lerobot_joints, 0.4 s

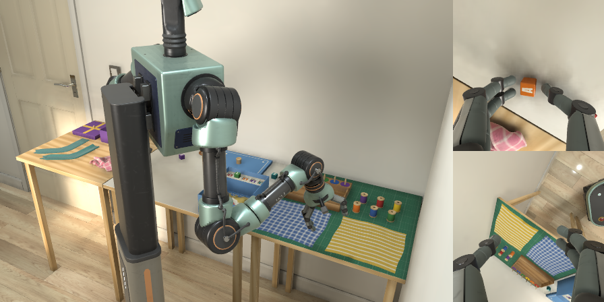R joints -11 12 128 10 -91 -153, 433 -268 1050, 42 0 -91, -85 34 -40, 92, tips 0 -55 146, 12 54 147, -12 54 147. L joints -42 53 50 97 -26 6, 59 716 823, 9 17 -98, -45 -87 -19, 41, tips 0 30 145, 12 -28 146, -12 -28 146. Torso joints 916. Base. Camera -313 -1114 1819, 38 81 -44, 91 -42 0
{"right_j1.pos": -11.3, "right_j2.pos": 12.2, "right_j3.pos": 127.6, "right_j4.pos": 10.0, "right_j5.pos": -90.5, "right_j6.pos": -152.8, "right_grip.pos": 73, "right_thumb_x.pos": 0.0, "right_thumb_y.pos": -54.8, "right_thumb_z.pos": 145.5, "right_index_x.pos": 11.5, "right_index_y.pos": 53.8, "right_index_z.pos": 146.7, "right_middle_x.pos": -11.5, "right_middle_y.pos": 53.9, "right_middle_z.pos": 146.8, "left_j1.pos": -42.4, "left_j2.pos": 53.3, "left_j3.pos": 50.3, "left_j4.pos": 96.9, "left_j5.pos": -25.7, "left_j6.pos": 5.6, "left_grip.pos": 32, "left_thumb_x.pos": 0.0, "left_thumb_y.pos": 29.7, "left_thumb_z.pos": 145.2, "left_index_x.pos": 11.5, "left_index_y.pos": -28.2, "left_index_z.pos": 146.4, "left_middle_x.pos": -11.5, "left_middle_y.pos": -28.3, "left_middle_z.pos": 145.9, "t1.pos": 916.2, "forward.pos": 0.0, "left.pos": 0.0, "turn_left.pos": 0.0}

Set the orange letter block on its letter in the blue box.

{"right_j1.pos": -11.3, "right_j2.pos": 12.2, "right_j3.pos": 127.6, "right_j4.pos": 10.0, "right_j5.pos": -90.5, "right_j6.pos": -152.8, "right_grip.pos": 73, "right_thumb_x.pos": 0.0, "right_thumb_y.pos": -55.1, "right_thumb_z.pos": 145.5, "right_index_x.pos": 11.5, "right_index_y.pos": 54.2, "right_index_z.pos": 146.7, "right_middle_x.pos": -11.5, "right_middle_y.pos": 54.3, "right_middle_z.pos": 146.8, "left_j1.pos": -42.4, "left_j2.pos": 53.4, "left_j3.pos": 50.4, "left_j4.pos": 96.9, "left_j5.pos": -25.7, "left_j6.pos": 5.7, "left_grip.pos": 23, "left_thumb_x.pos": 0.0, "left_thumb_y.pos": 23.0, "left_thumb_z.pos": 145.2, "left_index_x.pos": 11.5, "left_index_y.pos": -22.6, "left_index_z.pos": 146.4, "left_middle_x.pos": -11.5, "left_middle_y.pos": -22.5, "left_middle_z.pos": 145.9, "t1.pos": 916.2, "forward.pos": 0.1, "left.pos": -0.1, "turn_left.pos": 0.0}
